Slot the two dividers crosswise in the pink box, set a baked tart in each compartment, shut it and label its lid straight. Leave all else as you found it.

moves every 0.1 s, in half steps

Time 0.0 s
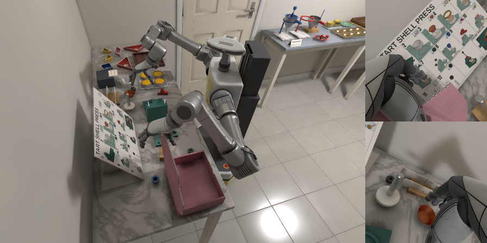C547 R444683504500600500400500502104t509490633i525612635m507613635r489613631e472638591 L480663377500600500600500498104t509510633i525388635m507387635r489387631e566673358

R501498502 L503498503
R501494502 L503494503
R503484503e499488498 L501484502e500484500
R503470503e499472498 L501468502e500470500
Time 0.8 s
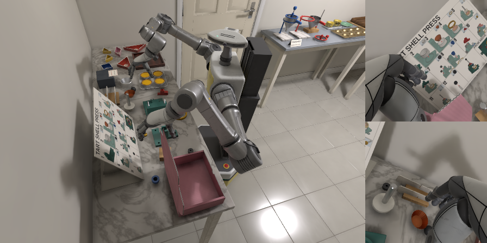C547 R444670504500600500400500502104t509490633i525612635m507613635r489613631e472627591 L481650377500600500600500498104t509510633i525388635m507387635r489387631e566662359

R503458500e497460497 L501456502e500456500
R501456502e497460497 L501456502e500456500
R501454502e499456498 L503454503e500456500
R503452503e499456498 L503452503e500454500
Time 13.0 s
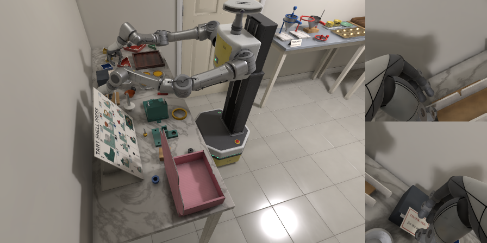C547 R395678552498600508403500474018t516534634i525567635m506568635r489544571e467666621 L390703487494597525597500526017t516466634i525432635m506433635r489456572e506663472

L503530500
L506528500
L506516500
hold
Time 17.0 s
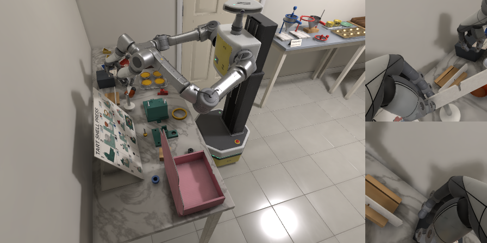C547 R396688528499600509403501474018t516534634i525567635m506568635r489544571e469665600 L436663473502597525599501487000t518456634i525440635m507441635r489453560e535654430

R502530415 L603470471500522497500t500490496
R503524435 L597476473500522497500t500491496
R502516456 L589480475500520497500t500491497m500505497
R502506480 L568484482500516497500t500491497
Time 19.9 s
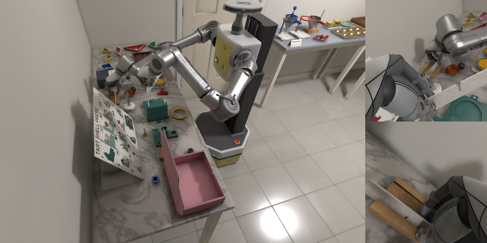C547 R396709512498600509403500474018t516534634i525567635m506568635r489544571e474672586 L462656465508597525595500468000t517456634i525440635m507441635r489453560e554652419

Lt499491497
Rt501504500i500497500m500498501 Lt499491497
Rt501506500i500495500m500496501 Lt499491497
Ri500495500m500496500 Lt499491497
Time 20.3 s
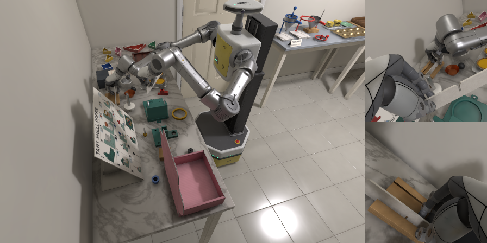C547 R396708512498600508403500474013t516537635i526565636m506566636r489544571e474672586 L462656465508597525595500468000t517456634i525440635m507441635r489453560e554652419

Rt501505500i500495500m500494500 Lt499491497
Rt501505500i500495500m500494500 Lt499491497
Ri500495500 Lt499491497
Rt501505500i500494500m500494500 Lt499491497
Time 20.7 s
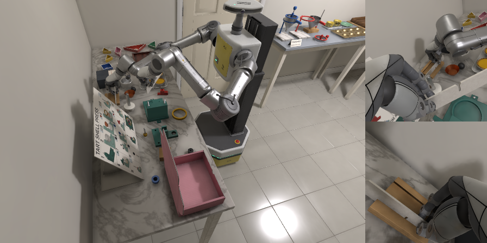C547 R396708512498600508403500474001t517542635i526559636m506560636r489544571e474672586 L462656465508597525595500468000t517456634i525440635m507441635r489453560e554652419

Rt500502499i500498499m500498499 Lt499491497
Rt501507497i499497498m500497498r500500498 Lt499491497
Rt501512495i498496497m500496496r500500497 Lt499491497
Rt501512496r500500497 Lt499491497
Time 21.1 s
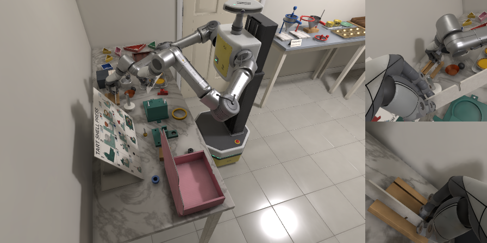C547 R395708512498600508403500474000t517543634i526559635m507559635r489544570e474672586 L462656465508597525595500468000t517456634i525440635m507441635r489453560e554652419

Rt501511496i499495498m500495497r500500497 Lt499491497
Rt501510497i499494498r500500497 Lt499491497
Rt501510497m499495498r500500497 Lt499491497
Rt501510497r500500497 Lt499491497
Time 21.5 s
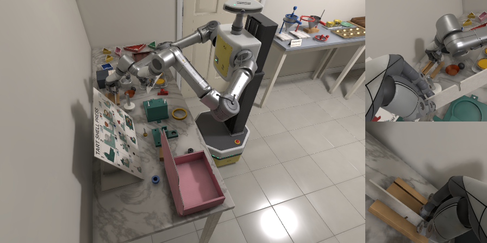C547 R396708512498600508403500474000t517544634i526559635m507559635r489544566e474672586 L462656465508597525595500468000t517456634i525440635m507441635r489453560e554652419

R501486502t501510496r500501497 L499498511500498500500t499491497
R503468503t501510496r500501497 L493498529500494500500t499491497
R503442503t501510497r500501497 L486496551500490500500t499491497
R502422506t500510497e491454495 L478496570498484501500t499491497
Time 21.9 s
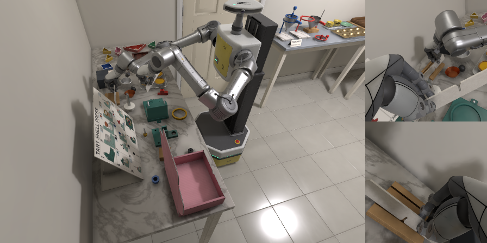C547 R396702512498600508403500474000t517544634i526559635m506559635r489545562e474669586 L460656470507597525596500472000t517456634i525440635m507441635r489453560e551652420

R510414515500492500500t500510497r500501498 L476498580498482501500t499491497
R524418535500482500500t500510496 L476496580500482500500t499491497
R534430553500472500500t500510496r500502499 L478496570500484500500t499491497
R540444563500466500500t500510496 L484498555500488500500t499491497
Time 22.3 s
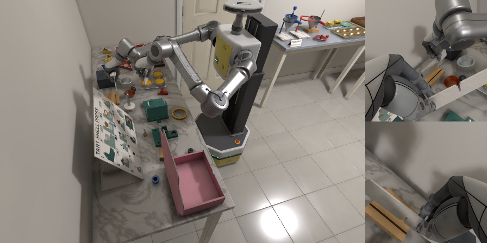C547 R399686518496600508407499463000t517544634i526559635m506559635r489546560e470664596 L455656486504597525599500484000t517456634i525440635m507441635r489453560e541652426

R542452566500464500500t500510497 L493498535t499491497
R542454566500464497500t500510497 L499498514501496502500t499491497
R544454565500464497500t500510497 Lt499491497
R544454565500464497500t500510496e495488575 Lt499491497
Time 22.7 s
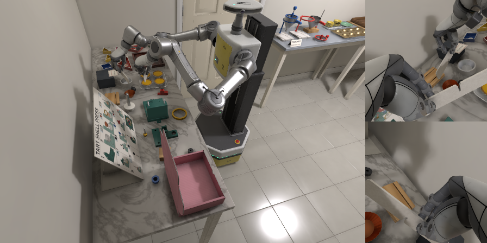C547 R408676531493600507420499440000t517544634i526559635m506559635r489547560e467666614 L454656490503597526599500488000t517456634i525440635m507441635r489453560e539652427

R542456566502464499500t500510496 Lt499491497
R542454569502464499500t500510496 Lt499491497
R542456566500464497500t500510497 Lt499491497
R542454566500464497500t500510497 Lt499491497
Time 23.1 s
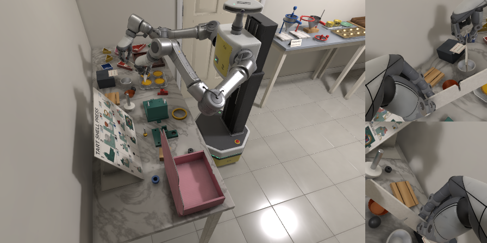C547 R417666545491599505438499421000t517544634i526559635m506558635r489547560e468663630 L454656490503597526599500488000t517456634i525440635m507441635r489453560e539652427

R540456563500466497500t500510497 Lt499491497
R537458560500468497500t500510496 Lt499491497
R533464548500472497500t500510496 Lt499491497
R525474536500480497500t500510496 Lt499491497
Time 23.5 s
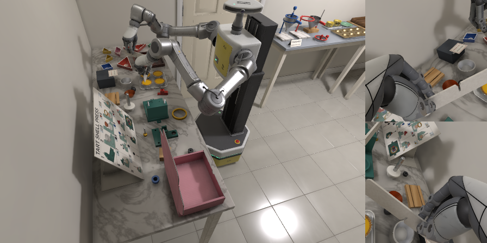C547 R424658557491600503458499409000t517544634i526559635m506558635r489547560e469660641 L454656490503597526599500488000t517456634i525440635m507441635r489453560e539652427

R516484523502488499500t500510497 Lt499491497
Rt500510497 Lt499491497
R503498503t499510497 Lt499491497
Rt499510497 Lt499491497m499505497
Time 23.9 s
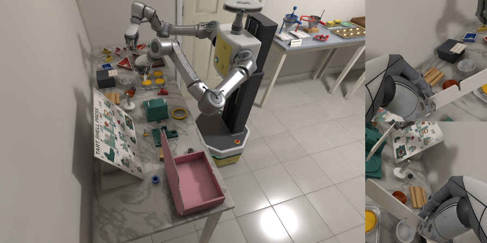C547 R426656559491600504463500407000t517544634i526558635m506558635r489547560e470659643 L454656490503597526599500488000t517456634i525440635m507441635r489453560e539652427

Rt499510497 Lt498491497
Rt499510497 Lt498491497
Rt499510496 Lt498491497m500504498
R502498499t499510496 L503498497t498491497
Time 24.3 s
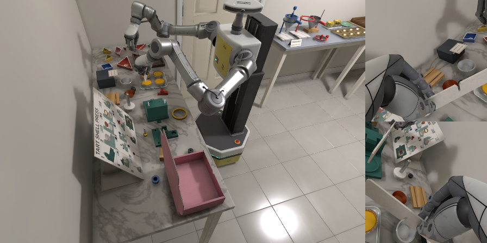C547 R426656560491600504462500407000t517544634i526559635m506558635r489547560e470659643 L454656490503597526599500488000t517456634i525440635m506442634r489453560e539652427

Rt499510496 Lt498491497
Rt499510497m500496499 Lt498491497
Rt499510497 Lt498491497
Rt499510497 Lt498491497
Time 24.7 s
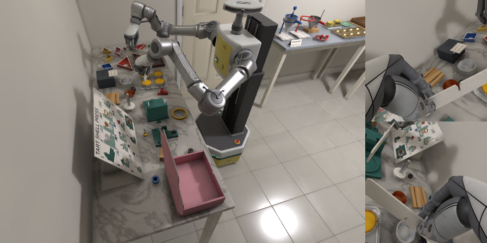C547 R426656559491600504462500407000t517544634i526559635m506559636r489547560e470659643 L454656490503597526599500488000t517456634i525440635m507441634r489453560e539652427

Rt499510497 Lt498491497
Rt499510497 Lt498491497 B499504502
Rt499510497 Lt498491497 B498512506
R505498496t499510496 Lt498491497 B497522511
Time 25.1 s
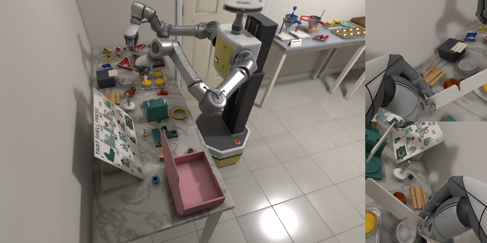C547 R426657557491600503463500407000t517544634i526559635m506559636r489547560e470659640 L455656488503597526599500489000t517456634i525440635m507441634r489453560e541652425

Rt499510496m500495497 Lt498491497 B496531515
Rt499510496 L505500493500500500500t498491497 B494539519
Rt499510497 Lt498491497 B493545523
Rt499510496m500496498 Lt498491497 B491552527
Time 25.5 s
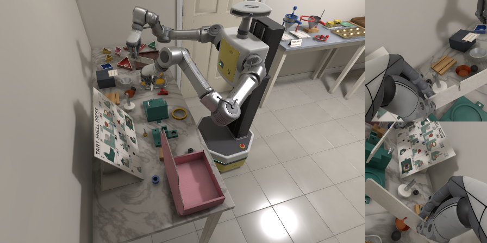C547 R435656532491600503468500405000t517544634i526559635m507558635r489547560e473659619 L466656465502597526600500494000t517456634i525440635m507441634r489453560e556652408

Rt499510496 Lt498491497 B490558530
Rt499510496 Lt498491497 B489563532
Rt499510497 L506498495t498491497 B489566534
Rt499510497 Lt498491497 B488569535
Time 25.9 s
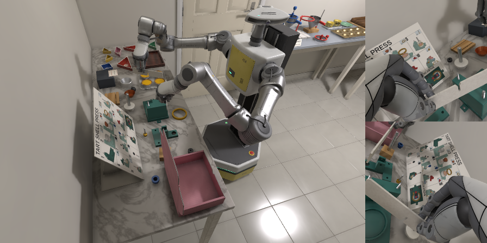C547 R451656494491600502477500403000t517544634i526558635m507558635r489547560e481659583 L489656429499597526600500503000t517456634i525440635m507441634r489453560e583652381

Rt499510497 Lt498491497 B488570536
Rt499510496 Lt498491497 B488571536
Rt499510496 Lt498491497 B488570536
Rt499510496 Lt498491497m500503499 B488568535
